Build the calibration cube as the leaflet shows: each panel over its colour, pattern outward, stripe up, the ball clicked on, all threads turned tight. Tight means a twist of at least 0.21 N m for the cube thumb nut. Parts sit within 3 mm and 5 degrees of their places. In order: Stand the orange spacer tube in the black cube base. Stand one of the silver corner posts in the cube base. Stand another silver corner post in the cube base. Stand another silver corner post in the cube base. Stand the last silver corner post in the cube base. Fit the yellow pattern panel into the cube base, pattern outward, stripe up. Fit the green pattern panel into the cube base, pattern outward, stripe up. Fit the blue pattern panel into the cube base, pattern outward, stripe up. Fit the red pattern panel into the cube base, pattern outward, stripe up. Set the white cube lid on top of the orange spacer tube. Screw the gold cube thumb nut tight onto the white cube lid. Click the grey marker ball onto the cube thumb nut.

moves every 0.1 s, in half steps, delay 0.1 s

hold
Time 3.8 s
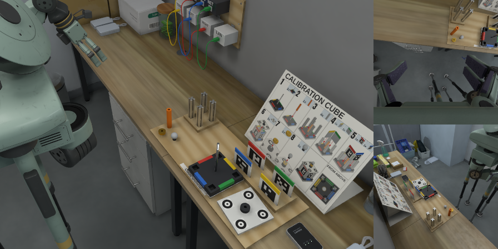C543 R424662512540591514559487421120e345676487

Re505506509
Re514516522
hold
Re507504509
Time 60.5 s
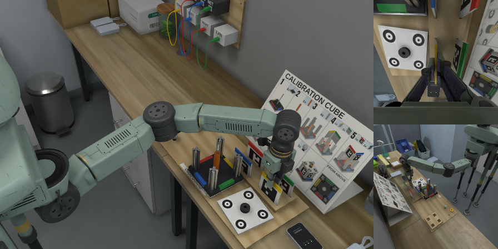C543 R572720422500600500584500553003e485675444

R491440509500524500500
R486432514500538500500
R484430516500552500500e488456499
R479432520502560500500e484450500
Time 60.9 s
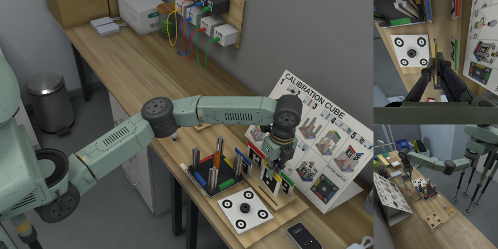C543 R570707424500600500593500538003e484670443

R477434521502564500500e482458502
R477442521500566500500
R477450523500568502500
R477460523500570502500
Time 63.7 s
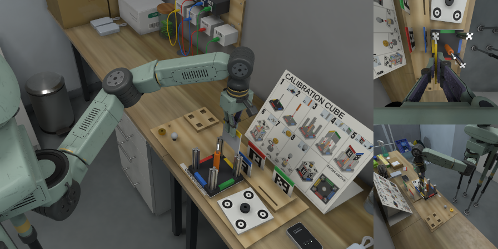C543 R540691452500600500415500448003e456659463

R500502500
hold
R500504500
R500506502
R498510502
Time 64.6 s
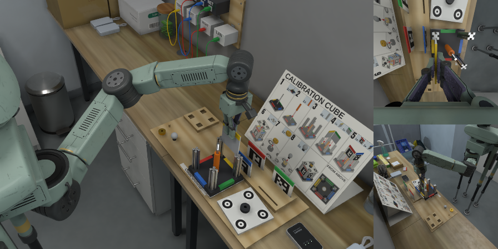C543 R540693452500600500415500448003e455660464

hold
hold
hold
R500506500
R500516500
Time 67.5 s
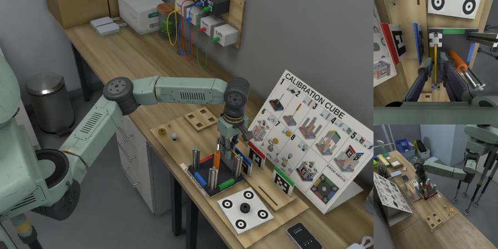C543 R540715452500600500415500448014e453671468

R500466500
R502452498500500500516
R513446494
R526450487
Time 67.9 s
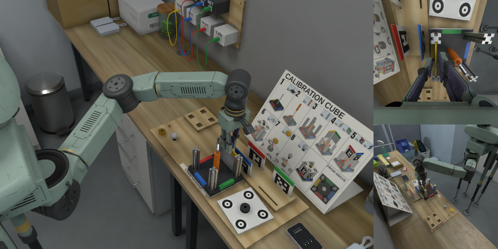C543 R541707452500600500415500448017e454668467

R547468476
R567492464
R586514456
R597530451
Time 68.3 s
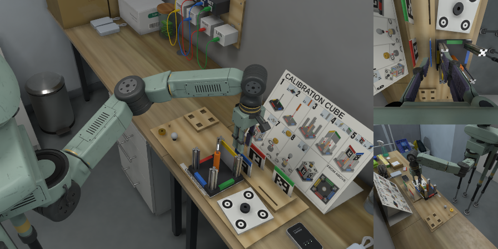C543 R553702446500600499415499448030e464664460

R599536448
R597536449
R588532456
R575526463502498498500
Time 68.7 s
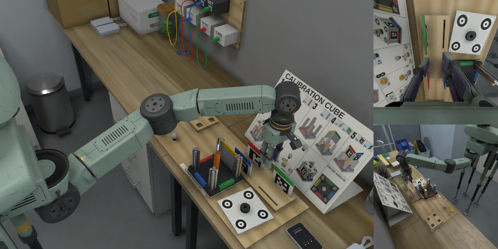C543 R574709435499600499415499448030e484667442

R554518472
R532512484
R515506494
R506504499500500498500
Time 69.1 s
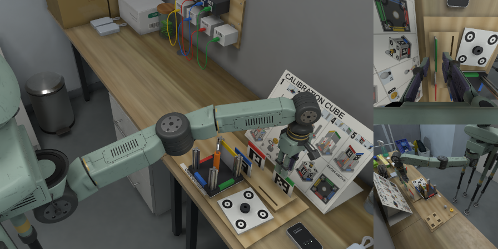C543 R584712430499600500415499447030e496670424

hold
hold
hold
hold
R500506500
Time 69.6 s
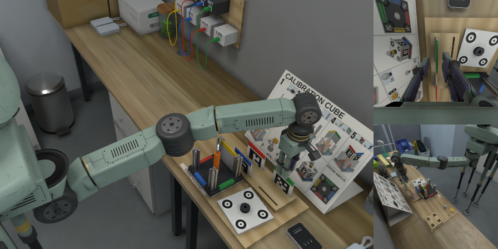C543 R584713430500600500415500447030e496670424

R500516500
R500526500
R500532500
R500532500
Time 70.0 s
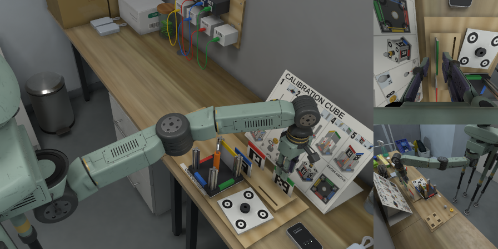C543 R584716430500600500415500447030e495672426

R500530500500500500470
R500522500
R500512500
hold
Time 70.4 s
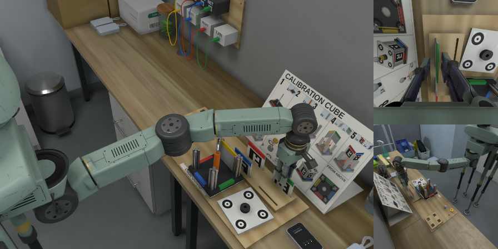C543 R584722430500600500415500447022e495675428

hold
hold
hold
hold
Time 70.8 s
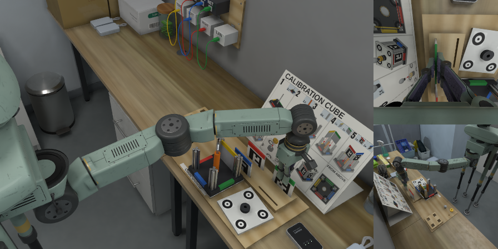C543 R584723430500600500415500447003e495675428

R500494500
R500488500
R500476500
R498464500500498500500
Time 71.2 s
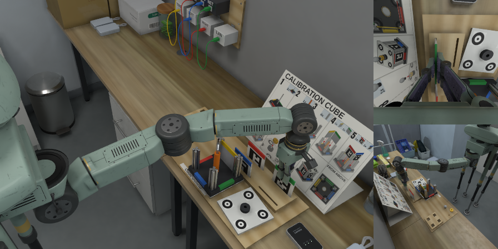C543 R584722430500600500415500447003e495674428

R488446501500488500500
R475434503500478500500
R461422505500464500500
R447422506500450500500
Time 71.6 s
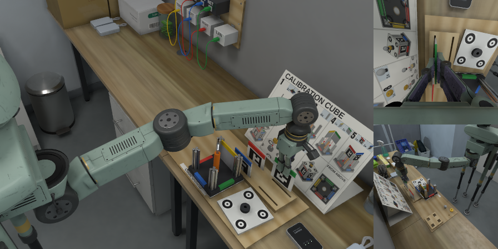C543 R581710430500600500420500440003e493669429

R435430508500440502500
R430442510498436502500
R428452509498432502500
R428462509498432502500
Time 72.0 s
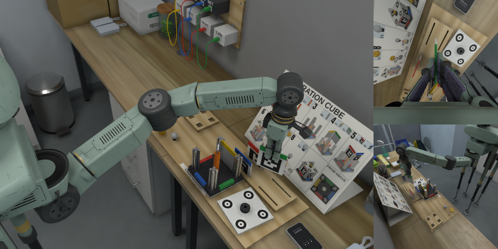C543 R568695432501600501452501412003e482660441

R426470509500432502500
R429476507500434502500
R429486507498432502500
R431496508498434502500
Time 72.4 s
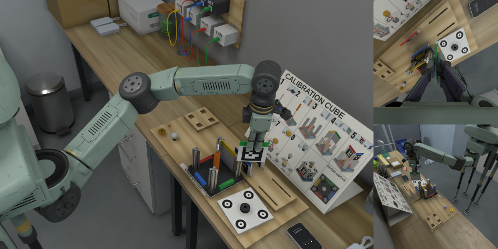C543 R553688433501600501501501400003e468654452

R437508508498440502500
R449514506498452502500
R463514506500464502500
R477508503500478502500
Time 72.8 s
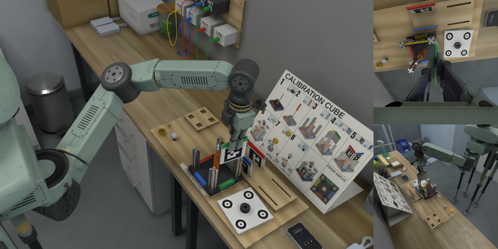C543 R539689435500600500544500410003e455651460

R490504501
hold
R500500500500500500500
hold
hold
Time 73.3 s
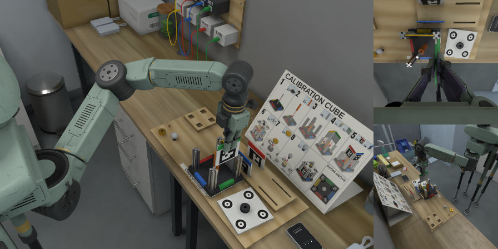C543 R536691435500600500553500415003e452651461

hold
R500502498
R500506498
R500508500498500500500
R500510500
R500510500
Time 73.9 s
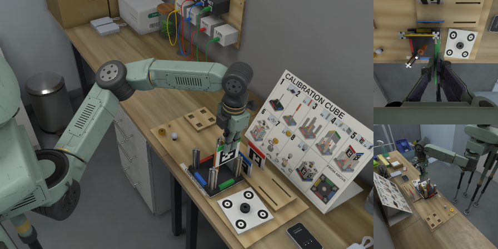C543 R536692435500600500553500415003e452651461

R500508500
R500508500
R500506500
R500504500
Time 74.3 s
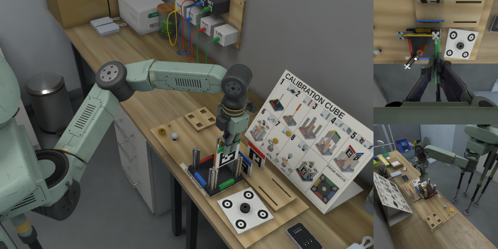C543 R536694435500600499553500415003e452652462

hold
hold
hold
R500506500
R500514500e501514506
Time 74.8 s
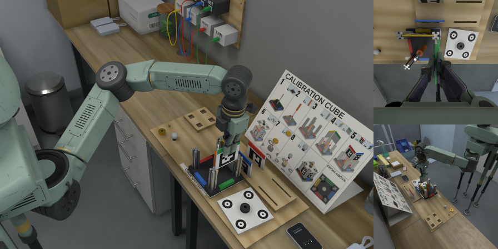C543 R536694435500600499553500415003e452653462

R500528500
R500540500
R500548500
R500556500
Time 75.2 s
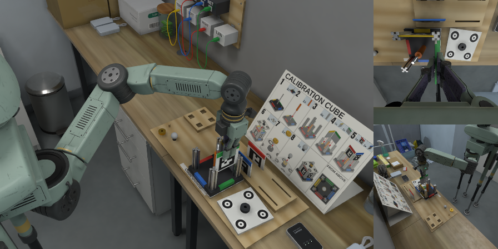C543 R536700435500600499553500415003e452656463

R500552500
R500548500
R500536500500500498500
R500526500
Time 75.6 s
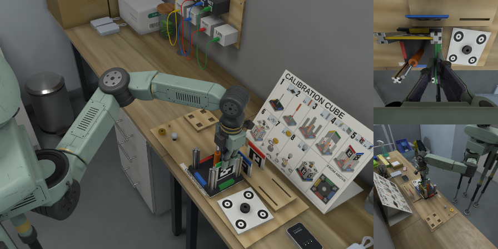C543 R536711435500600499553500415003e452661466

R500516500
R500508500
hold
hold
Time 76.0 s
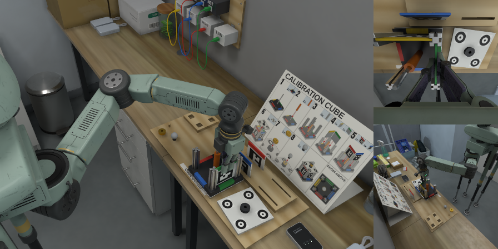C543 R536715435500600499553499415003e452663466

R500502500500500500510
R500502500500500500508
hold
hold
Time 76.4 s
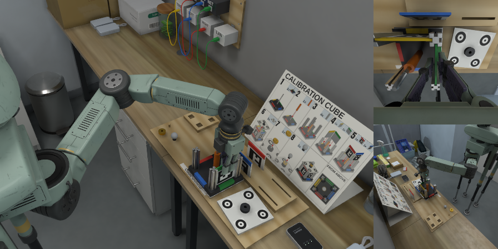C543 R536716435500600499553499415014e452663467

R500498500
hold
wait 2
R500492500
R500484500
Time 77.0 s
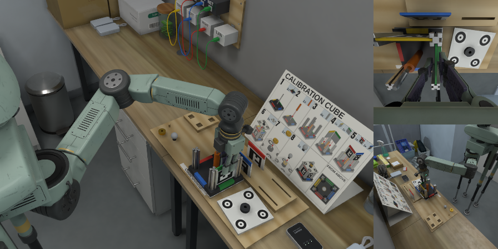C543 R536715435500600499553499415014e452663466

R500468500500502500500
R502452502500506500500
R505434505500516500500
R511424509500528500500
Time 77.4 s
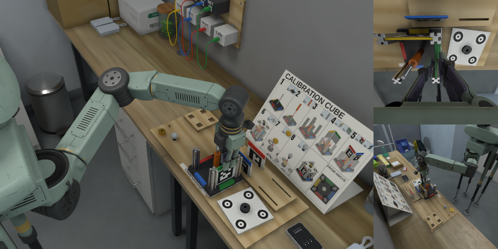C543 R536709435501600499551499414014e452660465

R516428514502542500500
R520436517502552500500
R522454521500560500500
R524474521500564500500
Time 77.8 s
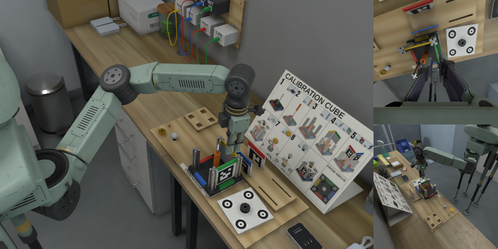C543 R539693438501600500524500403014e455655462

R526496521502564500500
R526510521502566500500
R524520521500566500500
R524530521500564500500
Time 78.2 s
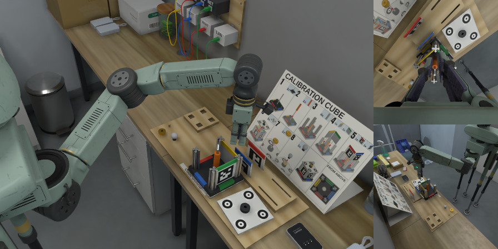C543 R545690442500600500475500403014e460657459

R524548521502564498500
R524562521502562498500
R520572521500556500500
R518570514500546500500
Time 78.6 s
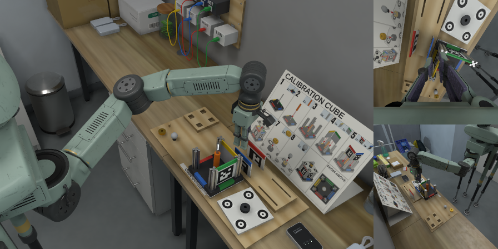C543 R550700447500600500433500426014e464664460

R511552509500532500500
R507534505500520498500
R504514502500508498500
R500504502
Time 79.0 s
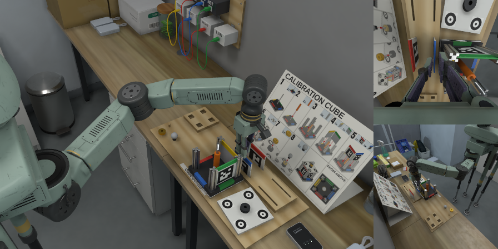C543 R552712450500600500416500446014e465671461

hold
R500500500500500500500
hold
R500506500
R500516500
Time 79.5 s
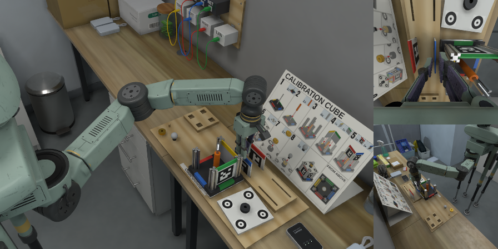C543 R553713450500600500415500447014e465671461

R500526502
R502532502
R504534502
R505530505
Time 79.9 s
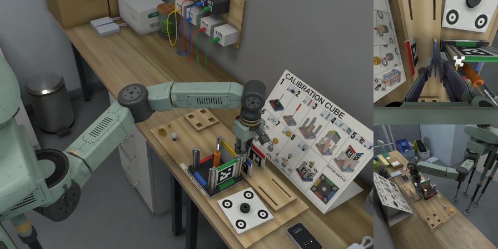C543 R553718450500600500415500447014e465674462

R504518502
R502508502500500500486
R500504500
R500504500
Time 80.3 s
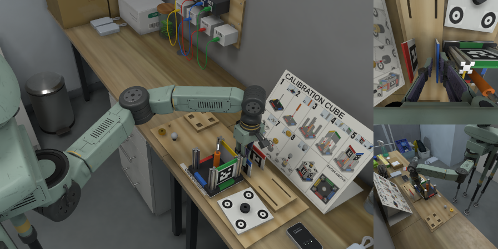C543 R553722451500600500415500447014e465676462

hold
hold
hold
hold
